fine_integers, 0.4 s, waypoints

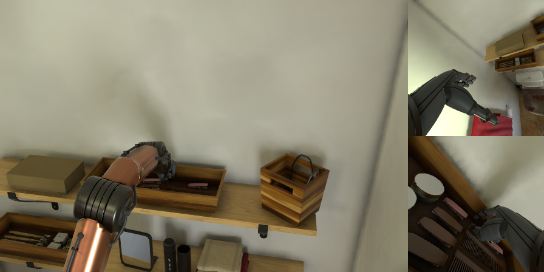R 391 -611 29, 8 -8 -99, 66 -74 11, 0, tips 16 45 100, 18 79 105, 5 25 71, -8 28 53. L 296 -31 348, 0 0 -100, -100 0 0, 81, tips 13 10 103, 18 -89 104, 3 -89 105, -11 -90 102. Camera -561 -135 715, 75 -49 -44, -55 -84 0
39078,-61147,2905,28365,10807,679,0,1604,4545,9981,1758,7859,10549,470,2495,7052,-763,2796,5271,29642,-3052,34778,-22203,22214,-16,8060,1261,1029,10332,1776,-8899,10427,335,-8948,10526,-1057,-9013,10209

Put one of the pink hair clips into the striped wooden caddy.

41249,-59085,2031,28167,10724,729,0,1485,4594,9957,1746,7952,10462,488,2388,6702,-764,2928,5139,29566,-3023,34793,-22197,22217,-27,8060,1260,1029,10332,1776,-8899,10427,335,-8948,10526,-1057,-9013,10209
